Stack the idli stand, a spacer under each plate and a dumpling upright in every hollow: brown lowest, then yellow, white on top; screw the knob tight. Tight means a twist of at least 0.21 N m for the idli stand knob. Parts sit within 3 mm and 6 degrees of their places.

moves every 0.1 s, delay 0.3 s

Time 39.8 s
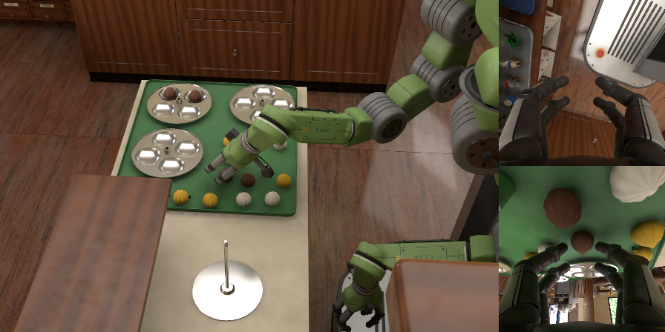C545 R482759505453582533443501418041t518472646i518528646m482528646r482472646e578729517 L566833442500600500598500521039t518527647i518473647m482473647r482527647e635739428

R501500501t500504500i500495500m500495500r500505500
Rt500504500
Rt500504500i500496500m500495500r500505500
Rt500504500i500495500m500495500r500504500
Rt500499500i500501500r500504500
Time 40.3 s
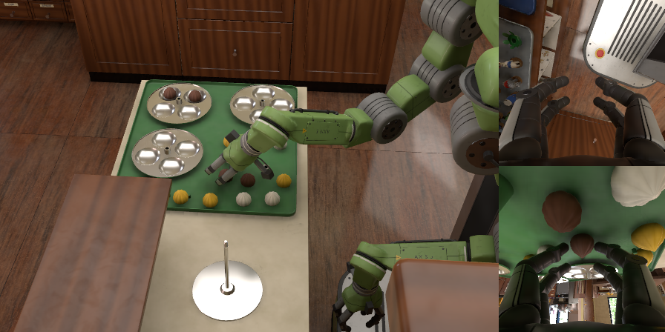C545 R482759505453582533444500417034t518475646i518525646m482524646r482476646e578729517 L566833442500600500598500521039t518527647i518473647m482473647r482527647e635739428

Ri500501500m500495500r500504500
Rm500496500r500504500
Rm500495500r500504500
Rm500495500r500504500
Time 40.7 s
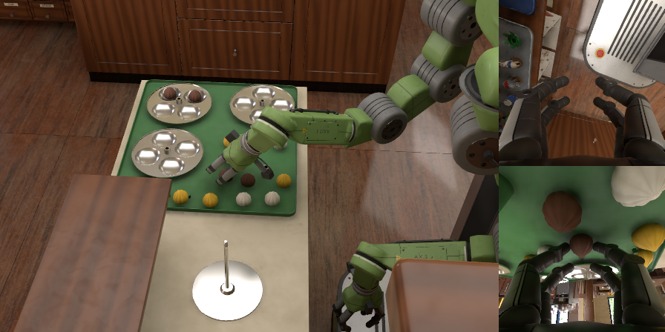C545 R482759505453582533443500417034t518475647i518525647m482520646r482480646e578729517 L566833442500600500598500521039t518527647i518473647m482473647r482527647e635739428

Rm500495500r500504500
Rm500495500r500504500
Rm500495500r500504500
Rm500495500r500505500
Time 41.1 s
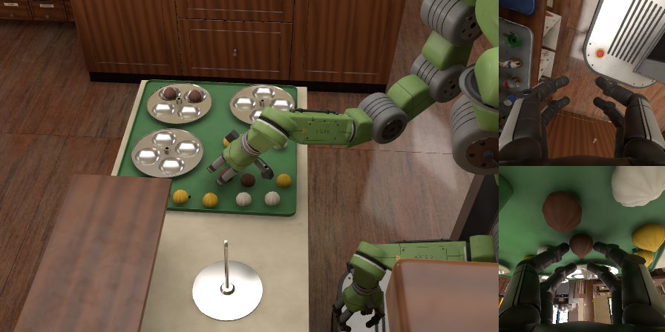C545 R482759505453582533443500417035t518474646i518525647m482515646r482484646e578729517 L566833442500600500598500521039t518527647i518473647m482473647r482527647e635739428

Rm500495500r500505500
Rm500495500r500505500
Rm500496500r500505500
Rm500497500r500505500
